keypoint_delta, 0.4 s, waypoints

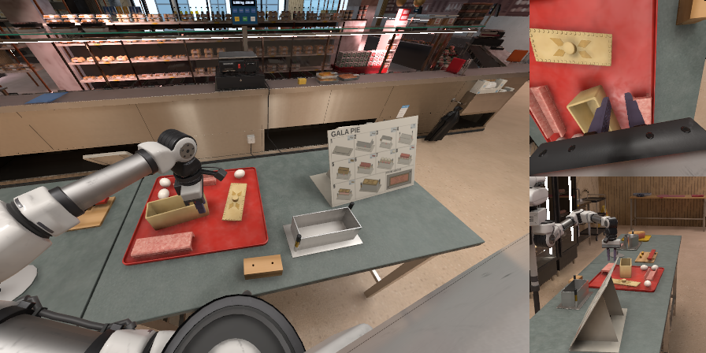R -201 451 345, 0 100 0, 25 0 -97, 26. Base. Camera 1439, 0 69 73, 100 0 0

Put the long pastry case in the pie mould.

R414512536497499499504499501 B500500500
